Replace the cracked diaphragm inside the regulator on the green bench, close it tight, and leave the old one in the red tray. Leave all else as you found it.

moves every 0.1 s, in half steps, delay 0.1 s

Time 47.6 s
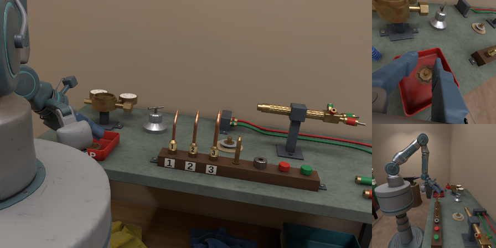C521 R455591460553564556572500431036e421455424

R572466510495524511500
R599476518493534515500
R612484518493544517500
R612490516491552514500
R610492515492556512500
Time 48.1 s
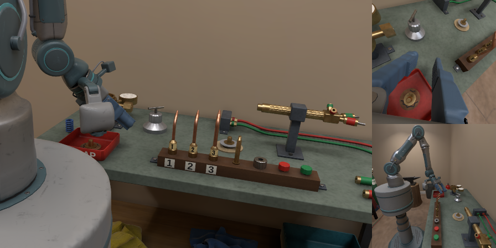C521 R476586463558572537551503414036e436447419

R608496515493560508500
R607498514494560505500
R605498514494560498500
R605498512494560494500
R605500512495560488500
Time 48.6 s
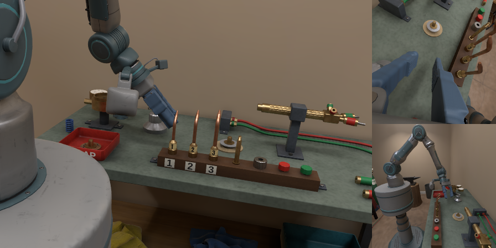C521 R503586468565576500502499400036e452451422

R607500512497556484500
R607500514495550482500
R608500515498544480500
R596500513498534480500
R574500510498522485500
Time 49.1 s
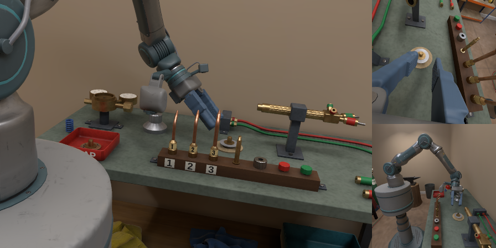C521 R533587473567566465455498411036e470474434

R544498505499512489500
R518496502
hold
hold
hold
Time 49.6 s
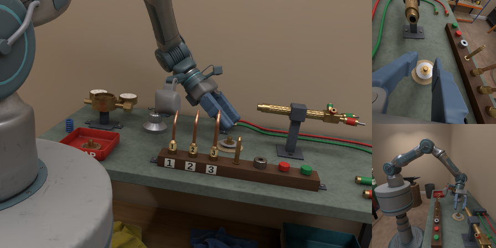C521 R539587474567563461450500413036e473479435

hold
hold
hold
R497496497
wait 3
R512504495500500500482
R525514493
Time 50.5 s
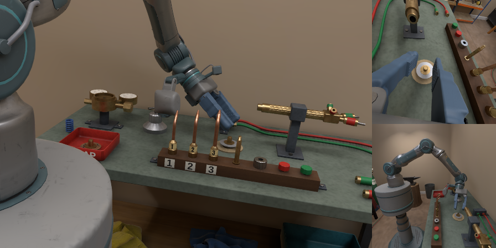C521 R539587474568563461450500413036e472479435

R525528493
R512536495
R503534499
R500524500
R500510500
